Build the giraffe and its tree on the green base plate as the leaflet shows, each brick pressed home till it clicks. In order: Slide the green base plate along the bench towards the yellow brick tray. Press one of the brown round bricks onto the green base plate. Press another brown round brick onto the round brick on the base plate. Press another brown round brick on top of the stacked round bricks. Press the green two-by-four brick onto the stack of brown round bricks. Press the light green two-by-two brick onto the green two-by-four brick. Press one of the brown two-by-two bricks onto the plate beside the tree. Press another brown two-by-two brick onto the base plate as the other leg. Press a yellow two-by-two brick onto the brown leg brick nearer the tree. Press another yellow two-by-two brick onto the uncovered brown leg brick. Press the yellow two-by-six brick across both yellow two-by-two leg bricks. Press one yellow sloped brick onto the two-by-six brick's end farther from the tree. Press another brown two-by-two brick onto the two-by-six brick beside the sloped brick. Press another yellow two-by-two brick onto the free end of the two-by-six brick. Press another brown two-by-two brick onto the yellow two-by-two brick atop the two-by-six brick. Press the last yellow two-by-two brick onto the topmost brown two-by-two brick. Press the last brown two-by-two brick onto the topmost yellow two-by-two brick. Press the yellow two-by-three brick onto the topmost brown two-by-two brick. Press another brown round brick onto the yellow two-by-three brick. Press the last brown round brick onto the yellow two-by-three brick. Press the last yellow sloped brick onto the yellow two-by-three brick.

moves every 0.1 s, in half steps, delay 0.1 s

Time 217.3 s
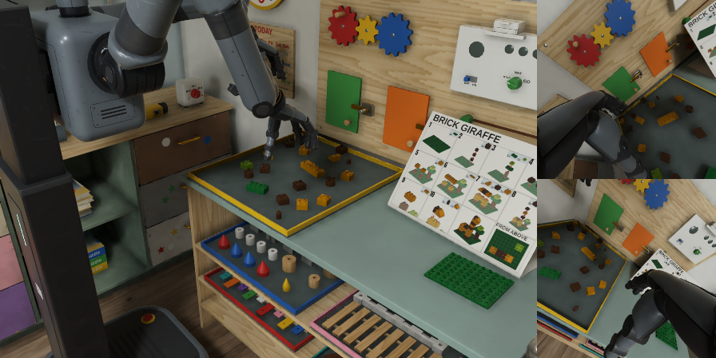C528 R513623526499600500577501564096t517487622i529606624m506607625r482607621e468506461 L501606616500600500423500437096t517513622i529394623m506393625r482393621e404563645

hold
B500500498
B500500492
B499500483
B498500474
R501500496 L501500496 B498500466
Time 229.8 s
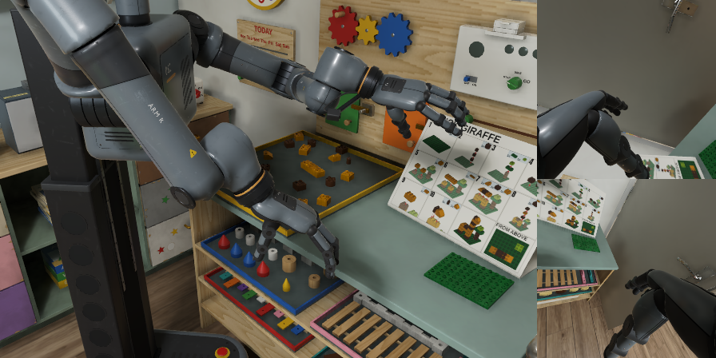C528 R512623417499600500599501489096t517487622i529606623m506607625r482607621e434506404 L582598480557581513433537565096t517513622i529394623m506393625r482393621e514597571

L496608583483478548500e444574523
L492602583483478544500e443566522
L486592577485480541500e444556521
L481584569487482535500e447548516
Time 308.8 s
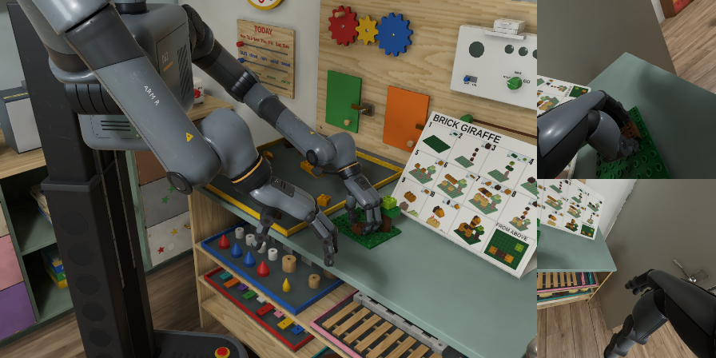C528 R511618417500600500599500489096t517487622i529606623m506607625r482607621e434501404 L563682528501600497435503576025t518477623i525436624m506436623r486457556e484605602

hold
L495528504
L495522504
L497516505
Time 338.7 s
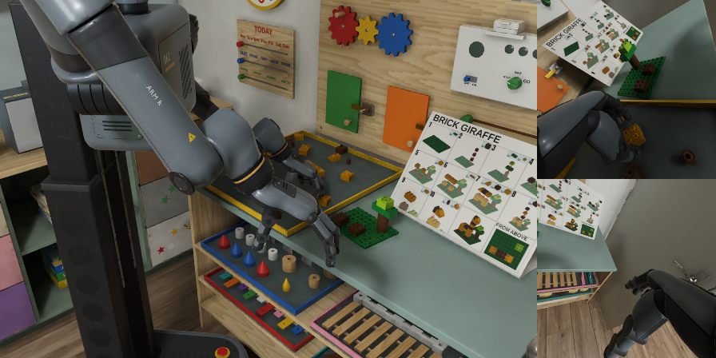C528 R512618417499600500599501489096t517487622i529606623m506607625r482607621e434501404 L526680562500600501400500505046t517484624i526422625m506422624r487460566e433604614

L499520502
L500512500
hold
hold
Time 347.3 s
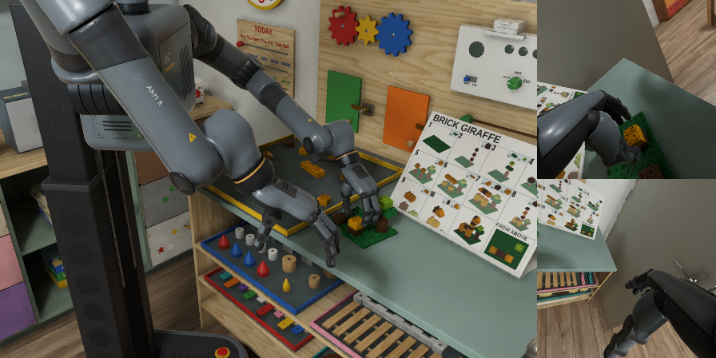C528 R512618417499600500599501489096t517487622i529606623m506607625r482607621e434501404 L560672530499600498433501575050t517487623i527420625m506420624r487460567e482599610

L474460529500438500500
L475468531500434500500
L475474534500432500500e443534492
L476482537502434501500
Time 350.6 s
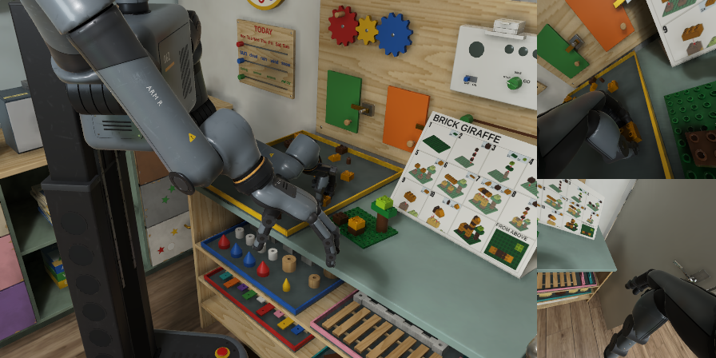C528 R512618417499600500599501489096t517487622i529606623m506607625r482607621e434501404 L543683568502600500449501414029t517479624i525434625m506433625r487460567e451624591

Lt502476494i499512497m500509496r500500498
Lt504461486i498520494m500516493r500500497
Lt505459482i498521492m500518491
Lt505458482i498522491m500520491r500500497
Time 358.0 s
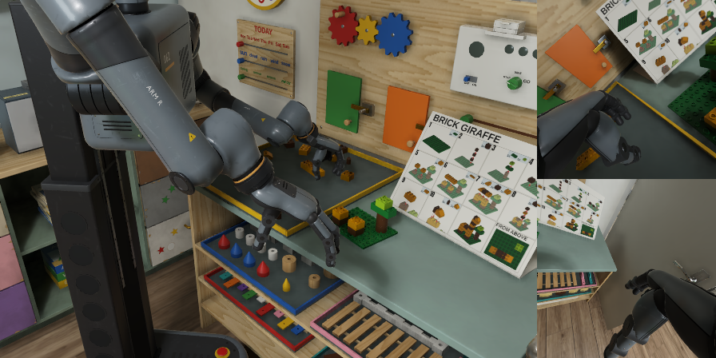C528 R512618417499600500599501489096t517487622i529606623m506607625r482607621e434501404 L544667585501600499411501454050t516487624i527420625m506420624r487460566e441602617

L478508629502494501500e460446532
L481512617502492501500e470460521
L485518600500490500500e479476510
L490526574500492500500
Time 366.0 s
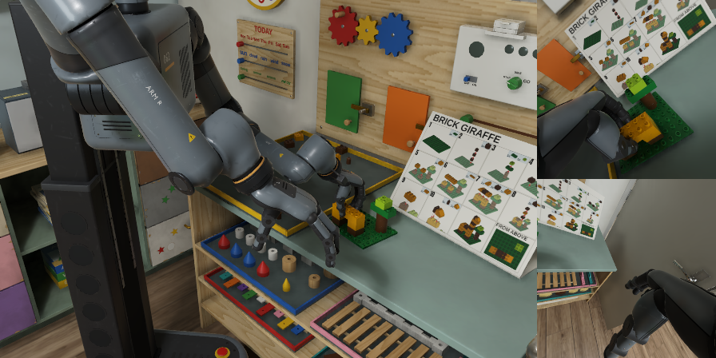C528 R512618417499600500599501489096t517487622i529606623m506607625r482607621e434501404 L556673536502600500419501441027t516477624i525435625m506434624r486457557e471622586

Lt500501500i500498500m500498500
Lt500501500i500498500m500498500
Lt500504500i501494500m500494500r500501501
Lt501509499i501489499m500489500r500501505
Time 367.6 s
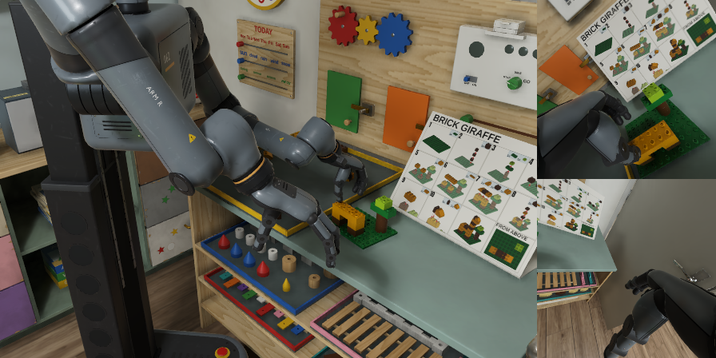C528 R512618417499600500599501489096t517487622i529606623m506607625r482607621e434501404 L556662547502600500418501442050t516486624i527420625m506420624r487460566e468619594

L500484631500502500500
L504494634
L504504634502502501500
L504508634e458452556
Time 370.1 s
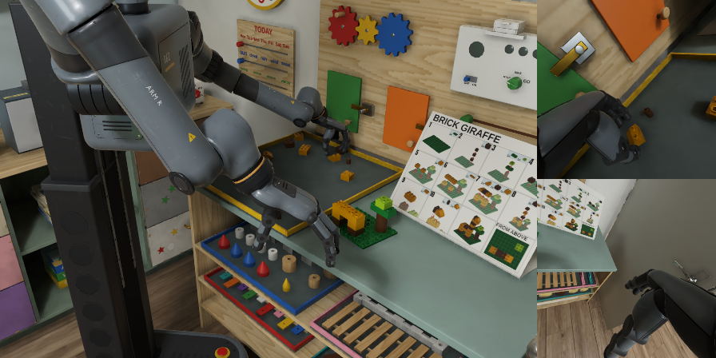C528 R512618417499600500599501489096t517487622i529606623m506607625r482607621e434501404 L560680643501600501411501454042t516483624i526424625m506424624r487460567e456598620

L498522499t500496500i499506500m500504500
L500512500t500496500i499506500m500504500
L500504500t500496500i499506499m500504500
L500502500t500496500i499506499m500504500
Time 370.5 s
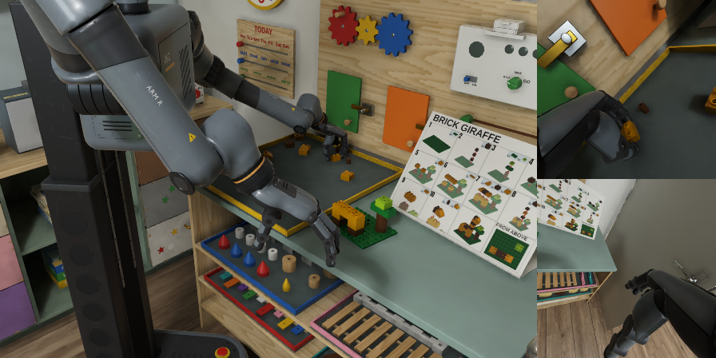C528 R512618417499600500599501489096t517487622i529606623m506607625r482607621e434501404 L560683643501600501411501454033t516479624i525431625m506428624r487460567e456599619

Lt500499500i500504500m500504500
Lt500501500i500501500m500504500
Lm500504500
Lt501491499i500505499m500502500
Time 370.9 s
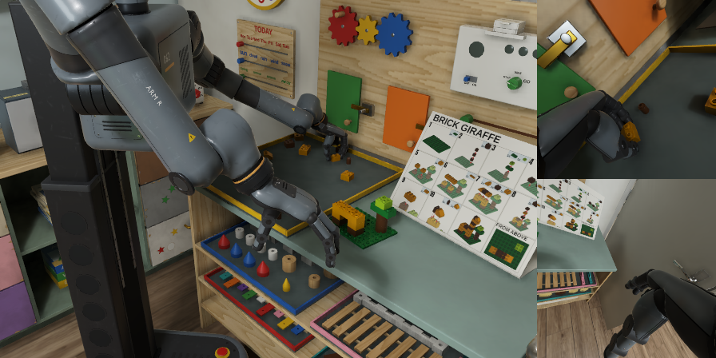C528 R512618417499600500599501489096t517487622i529606623m506607625r482607621e434501404 L560683643501600501411501454030t516479624i525433625m506432624r487460567e456599619

Lt503475493i499513496m500509496r500500498
Lt505461485i498520493m500515493r500500497
Lt505458482i498522492m500518491
Lt505459482i498523491m500519491r500500497
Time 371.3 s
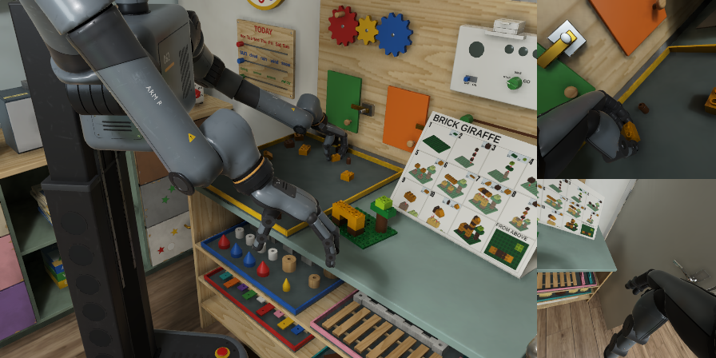C528 R512618417499600500599501489096t517487622i529606623m506607625r482607621e434501404 L560684643501600501411501454026t516476623i525434625m506433624r487459564e456599619

Lr500500497
hold
L500498500r500500497
L500484500
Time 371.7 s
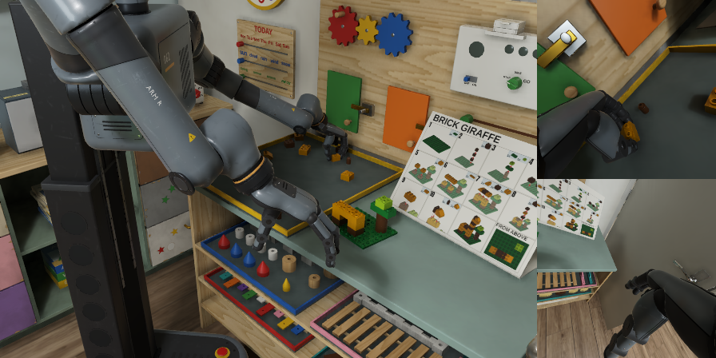C528 R512618417499600500599501489096t517487622i529606623m506607625r482607621e434501404 L560684643501600501411501454025t516475623i525434625m506433624r487459561e456599619

L499466497
L498446482500498500500r500499497
L496436462500496500500e478470519
L494438425500494500500e475482512
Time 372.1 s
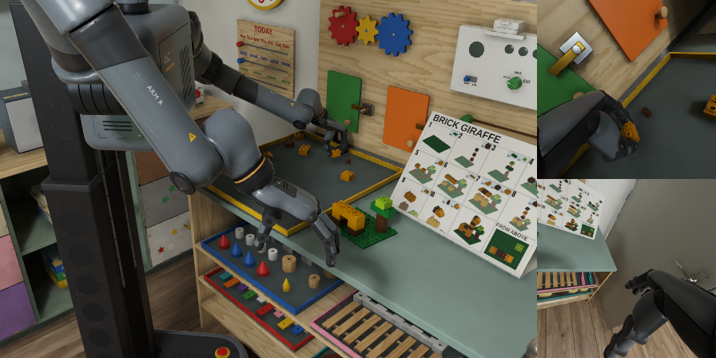C528 R512618417499600500599501489096t517487622i529606623m506607625r482607621e434501404 L560675641501600501412501453025t516475623i525434625m506433624r487459558e453595622

L493444393500490500500e478502500
L491454375500488500500r500499499e485518490
L490460369498488499500e495526485
L489468366497490501500e507532478
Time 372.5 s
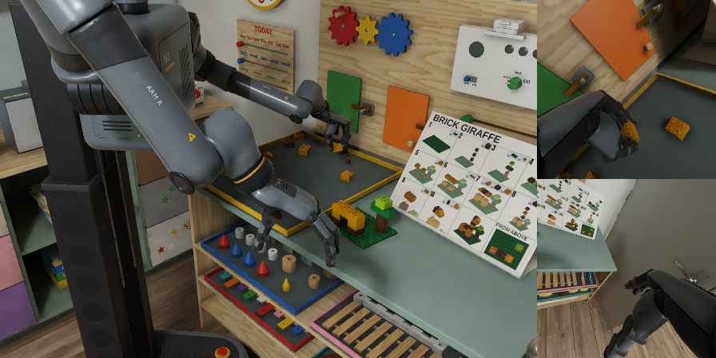C528 R512618417499600500599501489096t517487622i529606623m506607625r482607621e434501404 L558664618502600501416502447025t516475623i525435625m506433624r487458557e449597621

L489474366499492502500e517538473
L488480364e525542466
L488486364500498500500e530546462
L490490365498498499500e537546455
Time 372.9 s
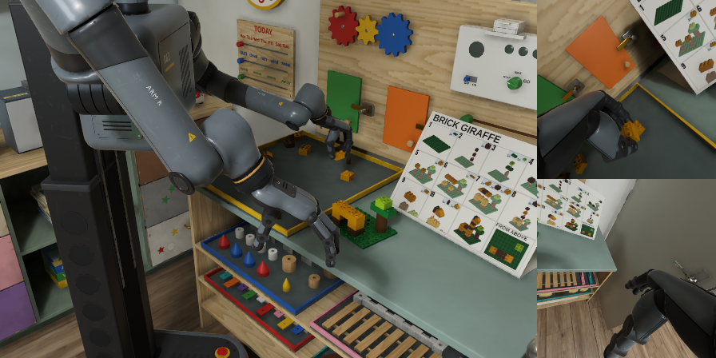C528 R512618417499600500599501489096t517487622i529606623m506607625r482607621e434501404 L555658589502600501418502442025t516475623i525435625m506433624r486458556e454606614

L490494365e542548446
L491496368e546544440
L492500373e546542437
L494506389500500500500e542534439
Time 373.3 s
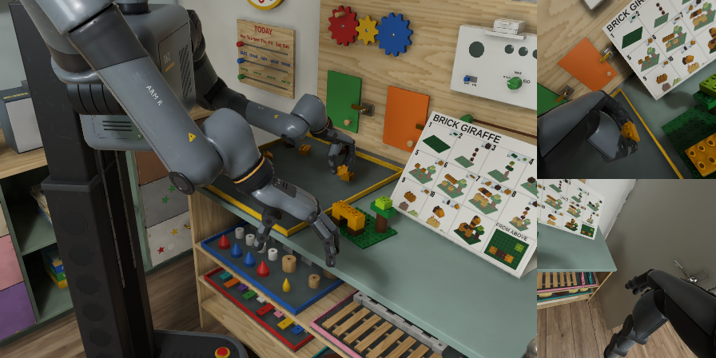C528 R512618417499600500599501489096t517487622i529606623m506607625r482607621e434501404 L553657560502600501419502442025t516475623i525435625m506433624r486458556e463616601

L496514407e533528445
L497528438e519518460
L497538465e505512477
L497534486
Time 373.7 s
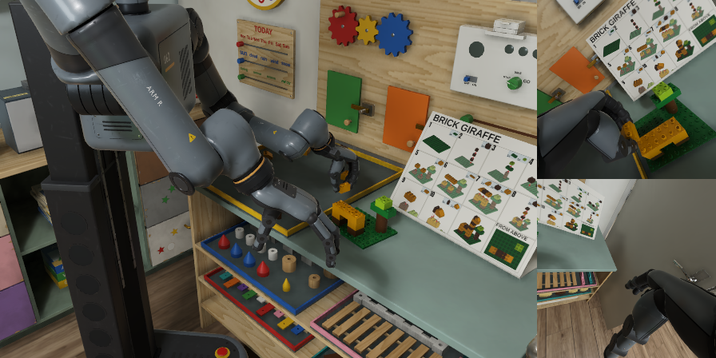C528 R512618417499600500599501489096t517487622i529606623m506607625r482607621e434501404 L552662543502600501419503441025t516475623i525435625m506433624r486458556e468620592

L499524497
L500512500
L499504502
Lt507460482
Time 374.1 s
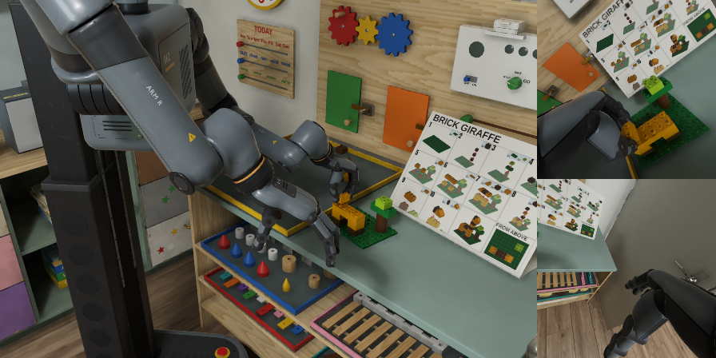C528 R512618417499600500599501489096t517487622i529606623m506607625r482607621e434501404 L552666542502600501419502441025t516475623i525435625m506433624r486458556e467621592

hold
hold
L500502500
L498504499
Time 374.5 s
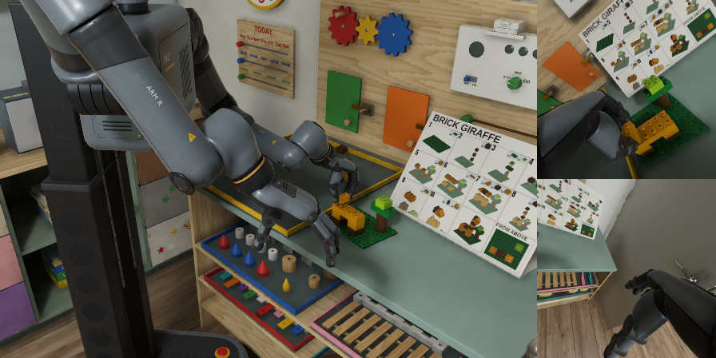C528 R512618417499600500599501489096t517487622i529606623m506607625r482607621e434501404 L552666542502600501419502441025t516475623i525434625m506433624r486458556e467621592

L498508499
L498510499
L498510499
L500510500
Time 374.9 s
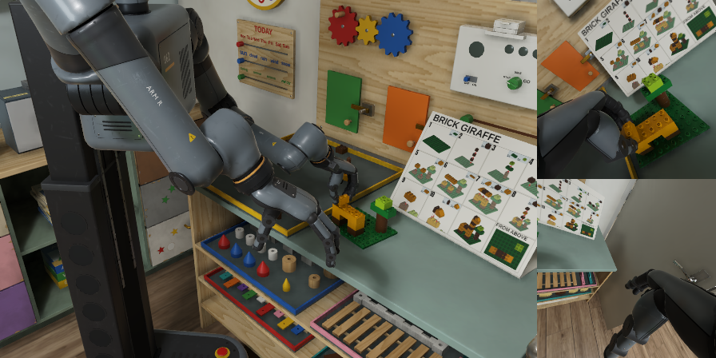C528 R512618417499600500599501489096t517487622i529606623m506607625r482607621e434501404 L552668542502600501419502441025t516475623i525434625m506433624r486458556e467621592

L500512500
L497516501
L497522501
L497526501
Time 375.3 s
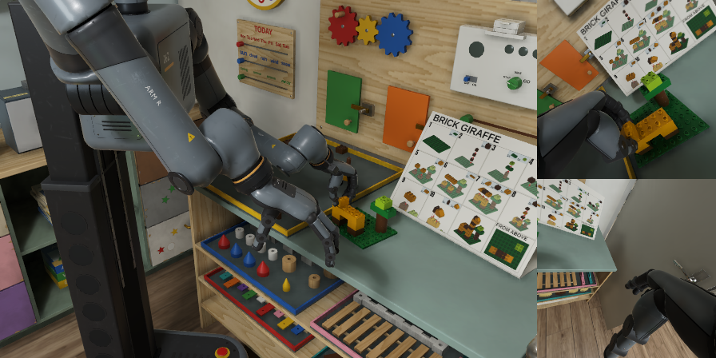C528 R512618417499600500599501489096t517487622i529606623m506607625r482607621e434501404 L552669542503600501419503441025t516475623i525434625m506434624r486458556e466621591

L497528501
L497532501
L497534501
L497532501
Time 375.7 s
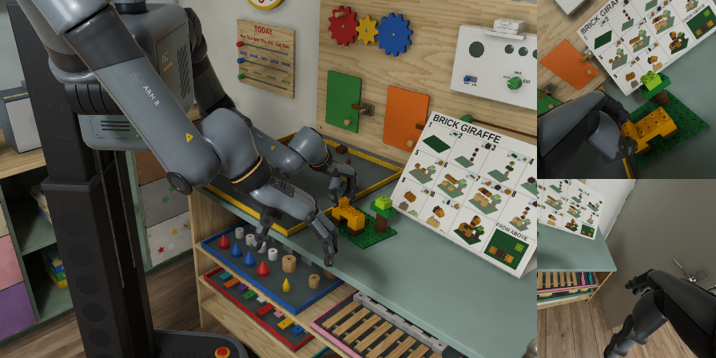C528 R511618417500600500599500489096t517487622i529606623m506607625r482607621e434501404 L552670542504600501419504441025t516476623i525435624m506434623r486458556e466621591

L497526501
L497518501
L497512501
L497506501
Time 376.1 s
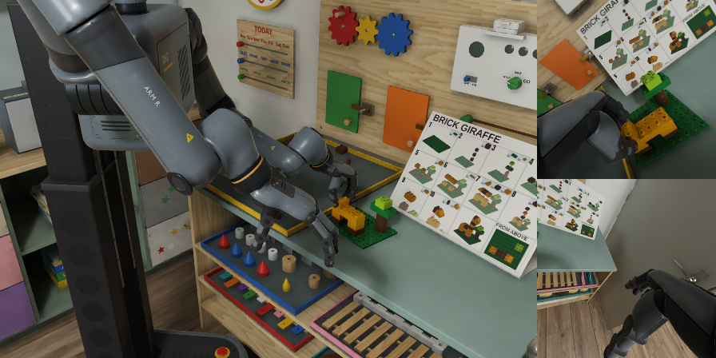C528 R512618417499600500599501489096t517487622i529606623m506607625r482607621e434501404 L552669542503600501419503441025t516476623i525435624m506434623r486458556e466621591

L498504499
hold
hold
L498502499t502478494i499511497m500509497
L500500500t499500500i500501500m500501500
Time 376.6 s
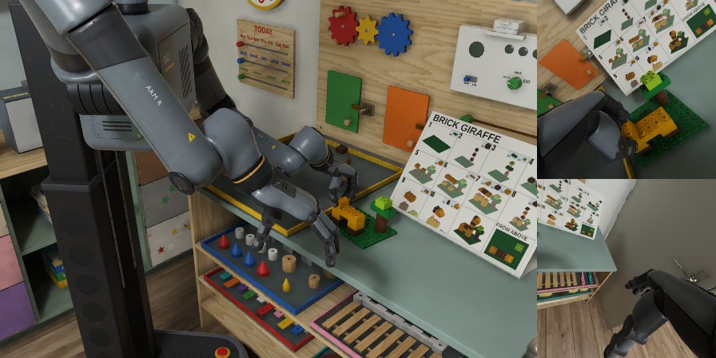C528 R512618417499600500599501489096t517487622i529606623m506607625r482607621e434501404 L552669542503600501419503441025t516476623i525435625m506434624r486458556e466621591

L500498500t500501500i500499500m500499500
Lt500501500i500498500m500499500
Lt500501500i500498500m500498500
Lt500501500i500497500m500497500
Lt501507500i501492500m500491500r500501504
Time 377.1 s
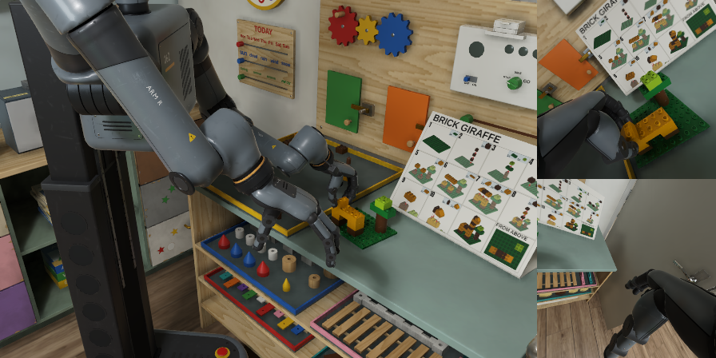C528 R512618417499600500599501489096t517487622i529606623m506607625r482607621e434501404 L552669542502600501419502441031t516479623i525432625m506432624r486458556e466621591

Lt501509500i501488500m500488500r500502506
Lt501507500m500491500r500502508
Lt500503500
Lr500500504
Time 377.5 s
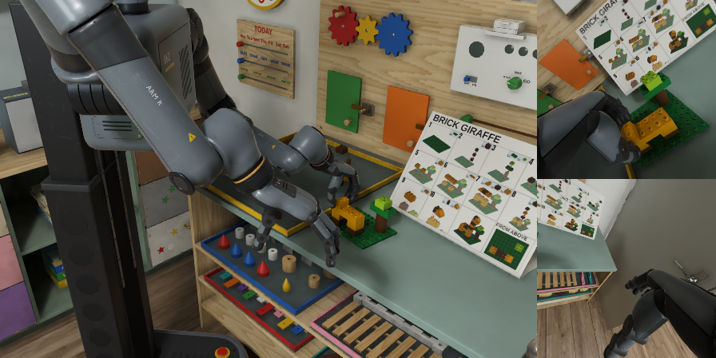C528 R512618417499600500599501489096t517487622i529606623m506607625r482607621e434501404 L552669542502600501419502441050t517487623i526421625m506420624r487460563e466621591

L500498500r500500503
L499484502e506494506
L499464502e506492509
L499434509e507492512
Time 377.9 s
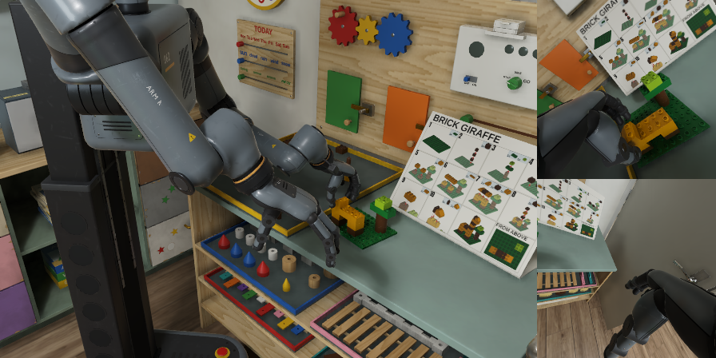C528 R512618417499600500599501489096t517487622i529606623m506607625r482607621e434501404 L552667542502600501419503441051t517487623i527420625m506420624r487460567e467620592

L499408521e507490519
L495400544e498482532
L492408571e485476545
L489434598e464468560
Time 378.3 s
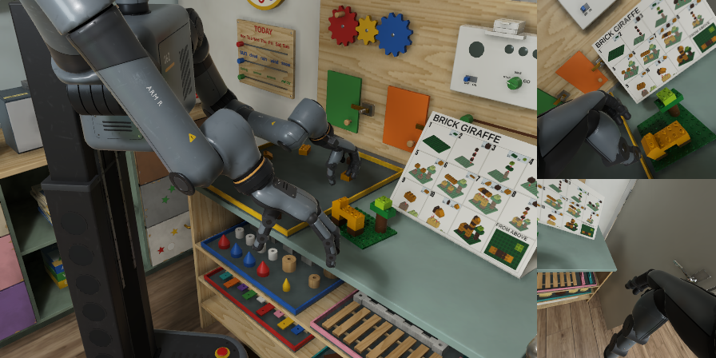C528 R512618417499600500599501489096t517487622i529606623m506607625r482607621e434501404 L551648549503600500419502442051t517487623i527420625m506420624r487460567e466617599

L486460617e443462566
L482480627500502500500e426454566
L481490628500506500500
L477496628502512501500
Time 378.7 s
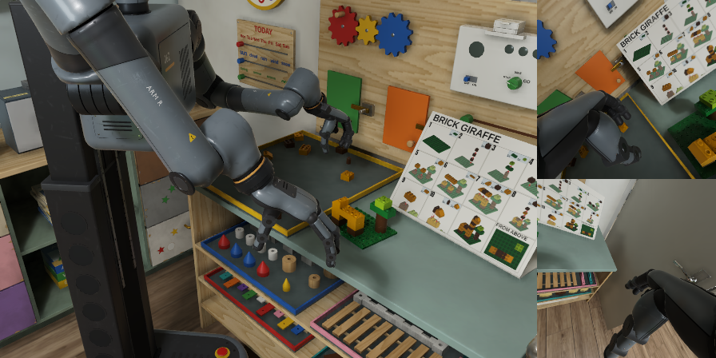C528 R512618417499600500599501489096t517487622i529606623m506607625r482607621e434501404 L548640574502600500418502443051t517487623i527420625m506420624r487460567e451607613

L472498627502518501500
L468500627502522501500
L465500627501524498500
L463504626501526498500
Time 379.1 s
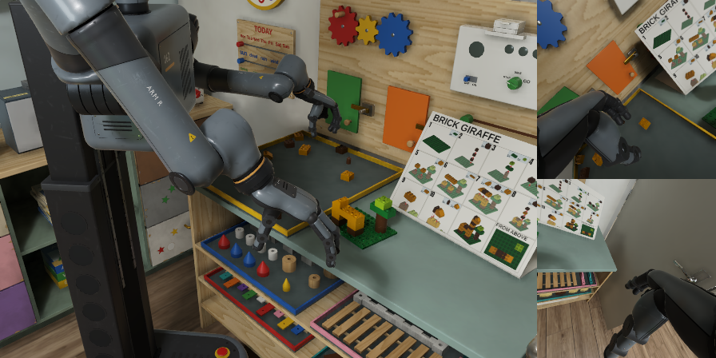C528 R512618417499600500599501489096t517487622i529606623m506607625r482607621e434501404 L542640601501600500411501455051t517487623i527420625m506420624r487460567e430595620

L463508626502524501500
L463510626502520501500e452442512
L464514625501516498500e465446510
L464520625501510498500
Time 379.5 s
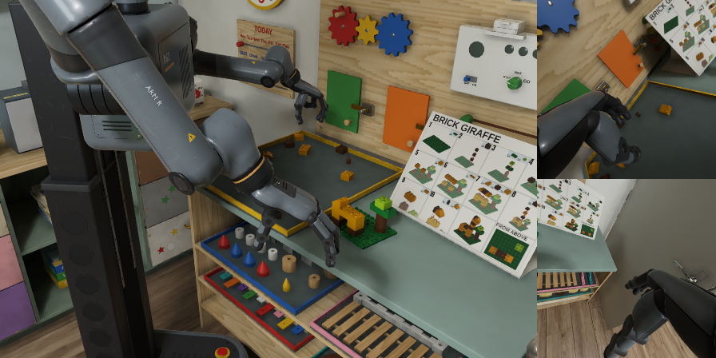C528 R512618417499600500599501489096t517487622i529606623m506607625r482607621e434501404 L534641628501600500404501471051t517487623i527420625m506420624r487460567e419583622

L465526623502504501500
L466532621
L467542617500498500500
L472560606500496500500
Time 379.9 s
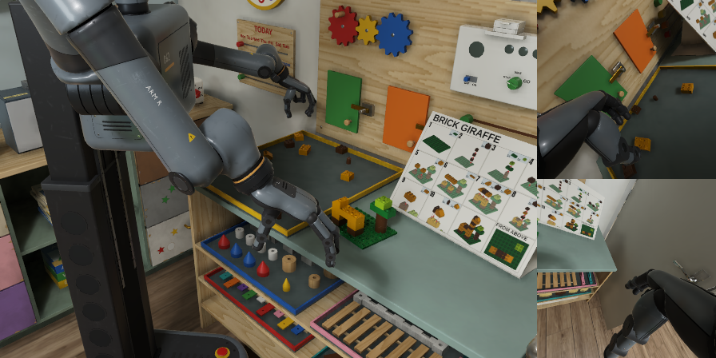C528 R512618417499600500599501489096t517487622i529606623m506607625r482607621e434501404 L526647654501600500403501474051t517487623i527420625m506420624r487460567e419577624

L474578591502496501500
L482586565502496501500
L488586540
L494576520
